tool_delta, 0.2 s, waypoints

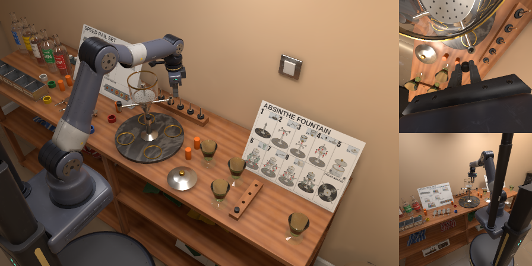R -101 1024 1263, 1 100 -1, -14 1 99, 19. Base. Camera 1290, 0 71 71, 100 0 0

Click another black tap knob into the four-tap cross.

R514519497499500500481 B500500500
